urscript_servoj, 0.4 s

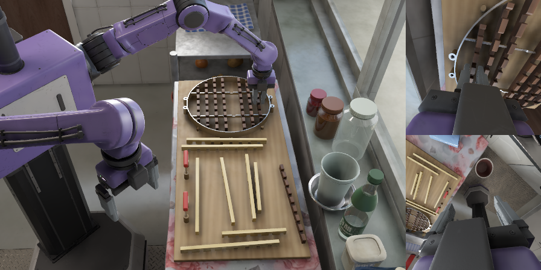R joints 132 6 62 60 98 116 -173, 538 -17 391, 0 0 -100, 0 -100 0, 94. L joints 132 44 -43 75 27 -52 -99, 330 706 51, 0 1 -100, -72 -70 0, 19. Torso joints 768. Base. Camera 971 -264 1074, -48 50 -73, 73 68 -1
servoj([2.2984, 0.1031, 1.0765, 1.0476, 1.7155, 2.0160, -3.0204]) # right
rq_move(0) # right
servoj([2.2965, 0.7656, -0.7460, 1.3073, 0.4660, -0.9018, -1.7263]) # left
rq_move(204) # left
set_torso([0.768])
set_base([0.000, 0.000, 0.0000])

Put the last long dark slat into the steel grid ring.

servoj([2.2964, 0.1007, 1.0754, 1.0428, 1.7153, 2.0172, -3.0233]) # right
servoj([2.3108, 0.6751, -0.7257, 1.3454, 0.4765, -0.9259, -1.6423]) # left
set_base([0.000, 0.000, 0.0001])
